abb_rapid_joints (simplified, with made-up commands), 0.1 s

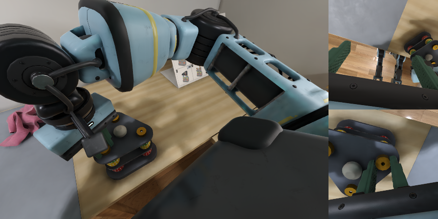R joints 132 17 -83 112 -78 96 -105, 398 -14 152, -1 0 -100, -35 94 0, 24. L joints 161 28 -91 73 -61 115 -129, 515 185 388, 0 0 -100, 0 -100 0, 110. Torso joints 313. Base. Head -38 48. Camera 205 -49 432, 53 -41 -75, -61 -79 0
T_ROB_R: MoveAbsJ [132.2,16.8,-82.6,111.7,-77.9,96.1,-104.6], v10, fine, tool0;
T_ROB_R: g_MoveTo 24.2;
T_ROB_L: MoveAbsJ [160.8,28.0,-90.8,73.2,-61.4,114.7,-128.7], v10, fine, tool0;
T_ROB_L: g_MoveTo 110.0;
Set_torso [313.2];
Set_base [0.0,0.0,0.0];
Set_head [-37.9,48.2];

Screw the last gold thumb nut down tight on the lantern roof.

T_ROB_R: MoveAbsJ [134.7,17.0,-84.5,111.8,-76.3,94.0,-76.5], v100, fine, tool0;
T_ROB_R: g_MoveTo 0.0;
T_ROB_L: MoveAbsJ [161.1,28.0,-90.7,72.9,-61.3,115.0,-128.8], v20, fine, tool0;
Set_torso [310.6];
